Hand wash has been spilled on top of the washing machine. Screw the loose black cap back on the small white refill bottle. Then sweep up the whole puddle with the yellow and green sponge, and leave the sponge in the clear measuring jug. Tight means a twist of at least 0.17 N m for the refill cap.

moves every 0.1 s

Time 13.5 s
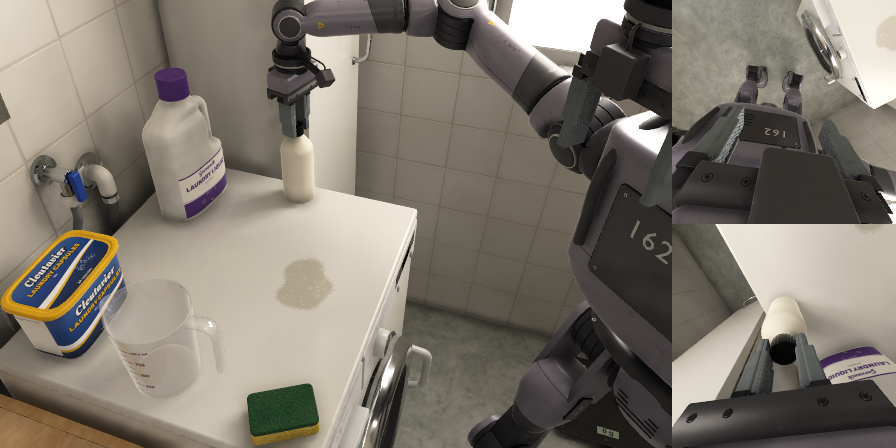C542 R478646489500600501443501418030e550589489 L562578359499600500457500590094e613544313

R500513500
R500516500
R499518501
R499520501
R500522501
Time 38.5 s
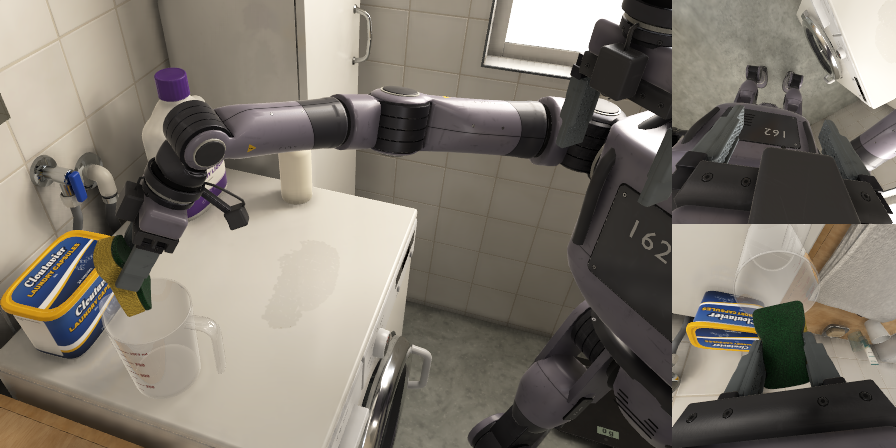C542 R430632377448584485526500404046e519600423 L562578360499600500457500590094e613544313

R499526499501500499500
R499531499
R499535499500500499500
R499536500
R499533500501500499500
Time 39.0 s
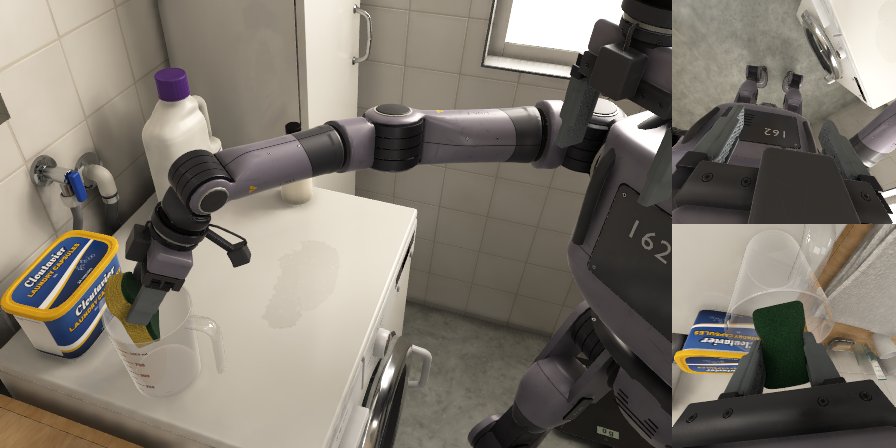C542 R430649377449585486526500404046e518608424 L562578360499600500457500590094e613544313

R498529500501500499500
R498524499500500499500
R498521499
R498517500
R499514500
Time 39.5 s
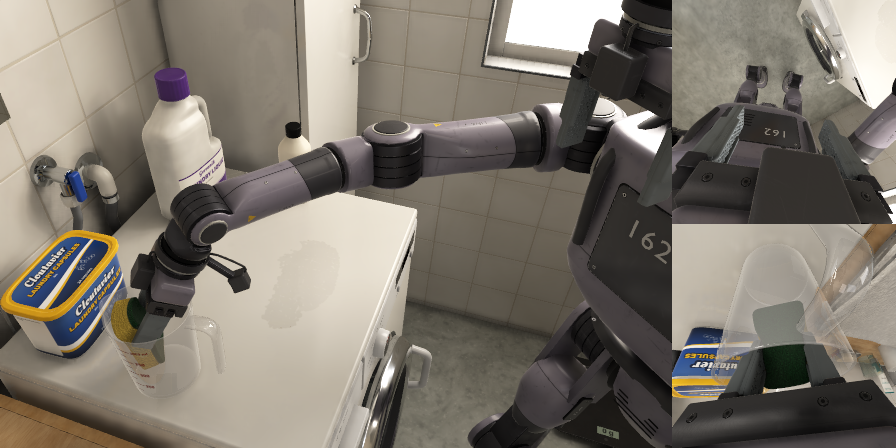C542 R429660377450586487526500404046e518614422 L562578360499600500457500590094e613544313

R499508500
R500503500
hold
hold
R500500500500500500520
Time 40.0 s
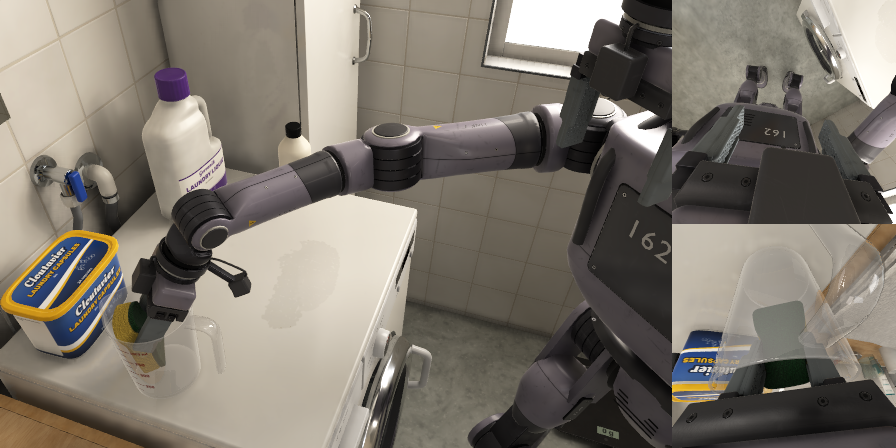C542 R429661376450586487526500404046e518615421 L562578360499600500457500590094e613544313

hold
hold
hold
R500499500
R502492500
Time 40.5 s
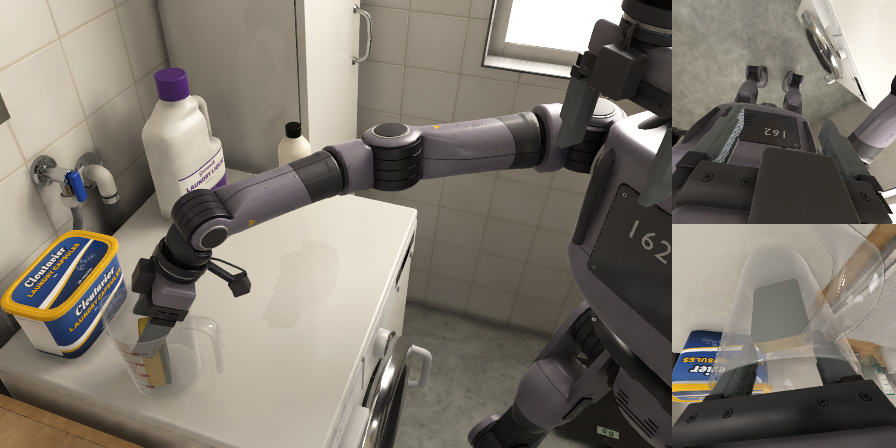C542 R429661376450586487526500404066e518615421 L562578360499600500457500590094e613544313

R504482501
R506471502
R508464503
R513459504
R517457506
